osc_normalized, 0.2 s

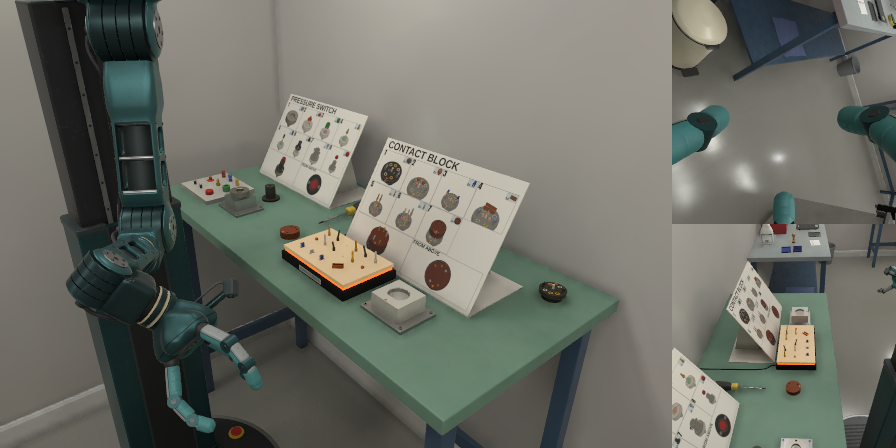R 504 -102 126, 81 19 -55, 47 -78 41, 91, tips 0 -55 153, 47 27 153, -47 27 153. Base. Camera 1007 -372 650, -67 61 -43, 68 74 -1

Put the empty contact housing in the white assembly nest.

[-0.004, 0.008, 0.000, 0.000, 0.000, 0.000, -0.24, 0.000, 0.000, 0.000, 0.000, 0.000, 0.000, 0.000, 0.000, 0.000, 0.108, 0.003, 0.083]
